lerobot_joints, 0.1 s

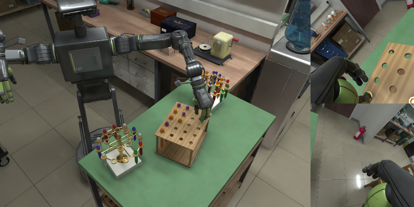R joints 129 68 -82 113 -85 98 -134, 397 -297 414, -1 0 -100, 100 0 -1, 96, tips 15 -12 123, 21 106 124, 4 106 125, -13 107 122, -28 104 102. L joints 119 71 -118 82 82 -57 30, 547 500 215, 0 -1 -100, -96 -27 0, 24, tips 15 -27 125, 24 -66 126, 6 -66 126, -10 -40 66, -21 -39 59. Torso joints 460. Base. Camera 1297 84 1067, -71 18 -68, 25 97 0
{"right_j1.pos": 128.8, "right_j2.pos": 68.3, "right_j3.pos": -82.4, "right_j4.pos": 113.4, "right_j5.pos": -85.3, "right_j6.pos": 98.3, "right_j7.pos": -134.2, "right_grip.pos": 100, "right_thumb_x.pos": 15.0, "right_thumb_y.pos": -12.0, "right_thumb_z.pos": 123.1, "right_index_x.pos": 21.1, "right_index_y.pos": 105.7, "right_index_z.pos": 124.2, "right_middle_x.pos": 4.0, "right_middle_y.pos": 106.3, "right_middle_z.pos": 125.3, "right_ring_x.pos": -12.5, "right_ring_y.pos": 106.7, "right_ring_z.pos": 121.6, "right_little_x.pos": -28.2, "right_little_y.pos": 104.4, "right_little_z.pos": 102.2, "left_j1.pos": 118.7, "left_j2.pos": 71.4, "left_j3.pos": -118.4, "left_j4.pos": 82.5, "left_j5.pos": 82.2, "left_j6.pos": -56.8, "left_j7.pos": 29.9, "left_grip.pos": 25, "left_thumb_x.pos": 14.6, "left_thumb_y.pos": -27.1, "left_thumb_z.pos": 124.7, "left_index_x.pos": 23.6, "left_index_y.pos": -65.7, "left_index_z.pos": 125.6, "left_middle_x.pos": 5.9, "left_middle_y.pos": -65.9, "left_middle_z.pos": 125.7, "left_ring_x.pos": -9.9, "left_ring_y.pos": -40.5, "left_ring_z.pos": 65.6, "left_little_x.pos": -21.3, "left_little_y.pos": -38.5, "left_little_z.pos": 59.0, "t1.pos": 460.1, "forward.pos": 0.0, "left.pos": 0.0, "turn_left.pos": 0.0}

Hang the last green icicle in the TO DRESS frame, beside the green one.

{"right_j1.pos": 128.8, "right_j2.pos": 68.3, "right_j3.pos": -82.5, "right_j4.pos": 113.4, "right_j5.pos": -85.4, "right_j6.pos": 98.3, "right_j7.pos": -134.2, "right_grip.pos": 100, "right_thumb_x.pos": 14.9, "right_thumb_y.pos": -12.0, "right_thumb_z.pos": 123.1, "right_index_x.pos": 21.1, "right_index_y.pos": 105.6, "right_index_z.pos": 124.3, "right_middle_x.pos": 3.9, "right_middle_y.pos": 106.3, "right_middle_z.pos": 125.3, "right_ring_x.pos": -12.6, "right_ring_y.pos": 106.7, "right_ring_z.pos": 121.6, "right_little_x.pos": -28.2, "right_little_y.pos": 104.3, "right_little_z.pos": 102.2, "left_j1.pos": 116.5, "left_j2.pos": 72.7, "left_j3.pos": -118.4, "left_j4.pos": 80.5, "left_j5.pos": 81.9, "left_j6.pos": -54.4, "left_j7.pos": 28.0, "left_grip.pos": 25, "left_thumb_x.pos": 14.6, "left_thumb_y.pos": -27.5, "left_thumb_z.pos": 124.7, "left_index_x.pos": 24.0, "left_index_y.pos": -66.4, "left_index_z.pos": 125.6, "left_middle_x.pos": 5.9, "left_middle_y.pos": -66.4, "left_middle_z.pos": 125.7, "left_ring_x.pos": -9.9, "left_ring_y.pos": -40.5, "left_ring_z.pos": 65.1, "left_little_x.pos": -20.5, "left_little_y.pos": -38.8, "left_little_z.pos": 58.6, "t1.pos": 460.1, "forward.pos": 0.1, "left.pos": 0.0, "turn_left.pos": 0.0}
